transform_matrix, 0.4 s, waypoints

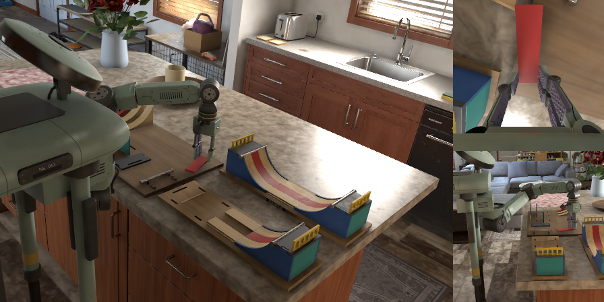R 702 -16 57, 0 0 -100, -25 97 0, 36. Base. Camera -447 -928 837, 73 51 -46, 62 -78 10
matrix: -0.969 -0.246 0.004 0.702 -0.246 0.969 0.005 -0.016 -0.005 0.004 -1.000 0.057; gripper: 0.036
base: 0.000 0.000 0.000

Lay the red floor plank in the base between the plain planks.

matrix: -0.770 -0.638 0.000 0.631 -0.638 0.770 0.002 -0.096 -0.001 0.002 -1.000 0.059; gripper: 0.027
